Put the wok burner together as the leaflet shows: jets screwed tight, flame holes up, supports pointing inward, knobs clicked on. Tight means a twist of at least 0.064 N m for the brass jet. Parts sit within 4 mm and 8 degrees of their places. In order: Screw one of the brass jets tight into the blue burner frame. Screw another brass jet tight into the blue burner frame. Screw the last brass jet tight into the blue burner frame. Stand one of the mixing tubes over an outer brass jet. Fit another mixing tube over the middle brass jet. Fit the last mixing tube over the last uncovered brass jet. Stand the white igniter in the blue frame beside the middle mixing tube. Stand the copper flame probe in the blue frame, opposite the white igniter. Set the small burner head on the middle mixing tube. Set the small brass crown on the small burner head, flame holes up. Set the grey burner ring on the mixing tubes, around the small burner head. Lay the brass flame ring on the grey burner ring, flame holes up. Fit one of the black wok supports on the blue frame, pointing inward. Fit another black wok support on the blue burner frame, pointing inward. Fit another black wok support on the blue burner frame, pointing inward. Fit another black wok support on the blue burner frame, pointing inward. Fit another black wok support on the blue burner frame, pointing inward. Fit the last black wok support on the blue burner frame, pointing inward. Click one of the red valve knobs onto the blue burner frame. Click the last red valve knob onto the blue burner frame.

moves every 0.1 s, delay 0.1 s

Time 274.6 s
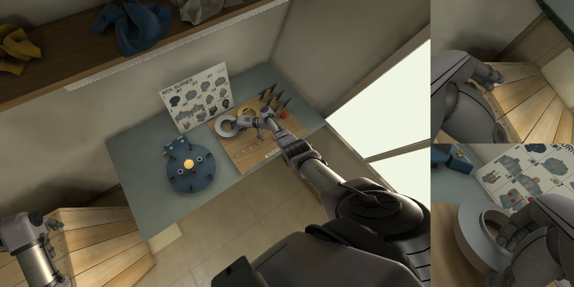C569 R538724362469595510410468530030t514524624i522568625m505569625r489540562l473537557e578635291 L359663221509581443555448435096t515512623i526395624m505394625r484394622l460398603e416632173

Rr500500497l500500498
Rr500500497l500500498
hold
Rr500501497l500501498
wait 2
R499498500r500501499l500501498
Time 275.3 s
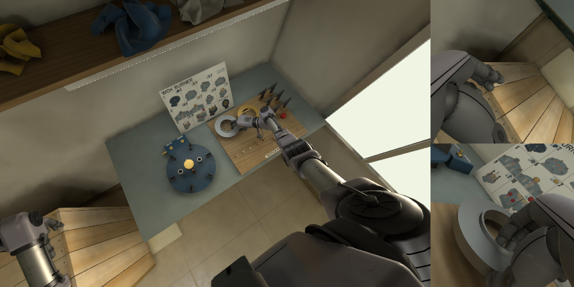C569 R538724363470595510410468530030t514524624i522568625m505569625r488541557l473538553e578635291 L359663221509581443555448435096t515512623i526395624m505394625r484394622l460398603e416632173

hold
hold
hold
R500493501t507544479r500501500l500501499
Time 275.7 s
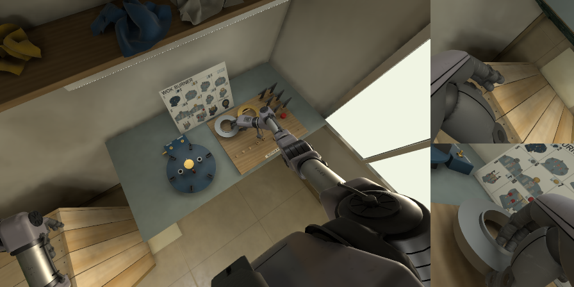C569 R538724362470595510410468530030t514524624i522568625m505569625r488542556l473539551e578635291 L359663221509581443555448435096t515512623i526395624m505394625r484394622l460398603e416632173

R500486500
R496478494
R491471486500499501500
R483468474
